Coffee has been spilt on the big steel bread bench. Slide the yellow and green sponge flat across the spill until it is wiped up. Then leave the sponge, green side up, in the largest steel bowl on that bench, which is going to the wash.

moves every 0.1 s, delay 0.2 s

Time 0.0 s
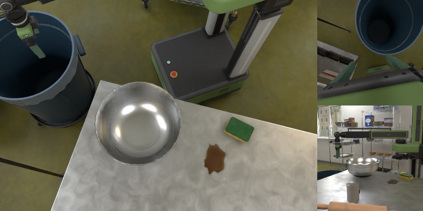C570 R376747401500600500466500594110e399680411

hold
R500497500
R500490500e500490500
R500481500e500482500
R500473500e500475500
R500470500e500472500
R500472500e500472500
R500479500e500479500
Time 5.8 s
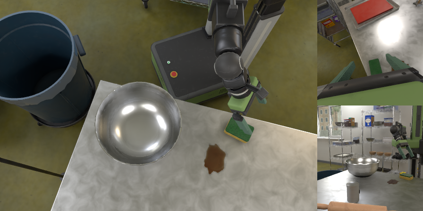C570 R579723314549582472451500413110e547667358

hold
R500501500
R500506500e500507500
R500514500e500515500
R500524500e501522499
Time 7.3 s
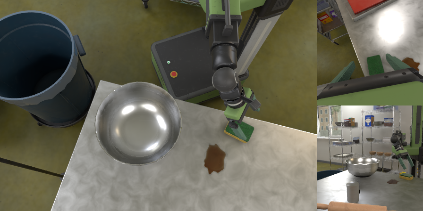C570 R579746314548583473451500413110e548691357

hold
hold
hold
hold
R496500498
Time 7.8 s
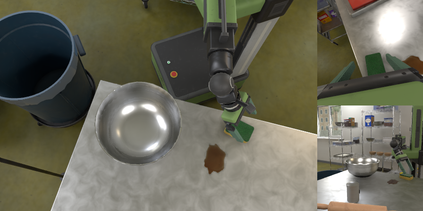C570 R579752314550582472451500413110e547697358

R492500496
R490500495
R491500496
hold
hold
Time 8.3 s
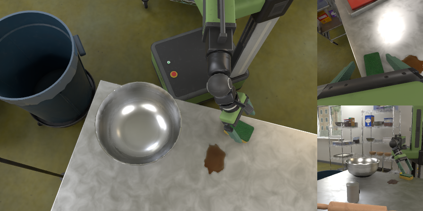C570 R577752313550582472451500413110e545697356

hold
hold
R500502500
R500509500e500509499
R500517500e500518499
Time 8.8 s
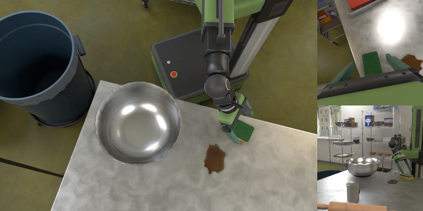C570 R576752313550582472451500413110e545697356

R500524499e500524499
R500525499e500525499
R500520500e500520499
hold
hold
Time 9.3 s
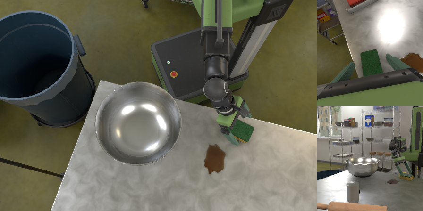C570 R576760312550582472451500413110e545706356

hold
hold
R500500500500500500460
R500500500500500500460
R500500500500500500460
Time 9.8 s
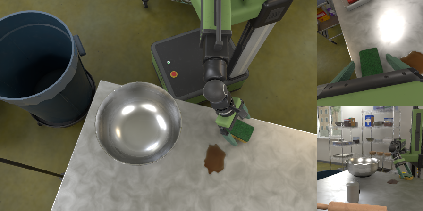C570 R576762313550582472451500413110e545707356

R499500500500500500460
R499500500500500500471
hold
hold
hold
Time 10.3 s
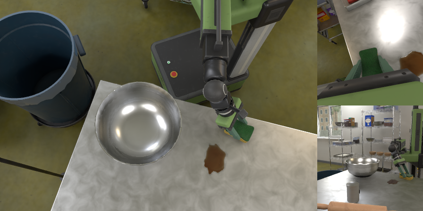C570 R576762313550582472451500413049e545707356

R500500500500500500496
hold
hold
R498501498500503501500
R497502496501507501500
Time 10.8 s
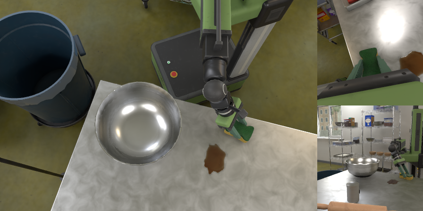C570 R576762313550582472451500413047e545707356

R494502493501513501500
R492501491500518501500
R490501489500522501500
R489501489500524500500
R489500488500525500500
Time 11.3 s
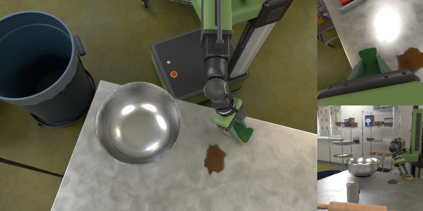C570 R574762311544583466438500421047e546707359

R488500488500526500500
R488500488500526501500
R488500488500525501500
R487500487499525501500
R486500483499525500500
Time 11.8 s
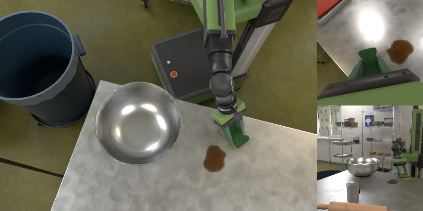C570 R570762306530583452415501448047e551707363

R485500475500525500500
R485500465500525500500
R483500454500525501500
R482500446500525501500
R481500441500525501500
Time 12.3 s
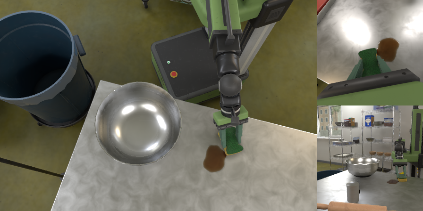C570 R564762297511583445402501481047e557707357

R480500440499525500500
R478500442499524500500
R476499447499522500500
R472499461500516501500
R470499477500511501500
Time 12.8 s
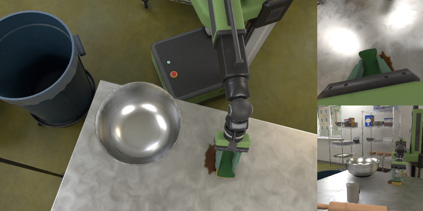C570 R556762274492583445401501515047e560707333

R474499498
R482500515
R494500532
R504500545
R512500554
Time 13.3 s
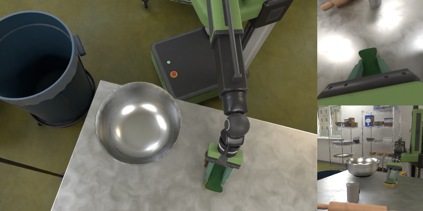C570 R547762269485583446404500527047e556707332

R515501559
R516501561
R514501560
R506501552
R497501542
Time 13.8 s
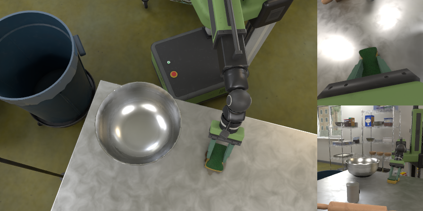C570 R552762291484582446404500528047e561707355

R486502525
R478502509
R476501488
R476501471
R478501455
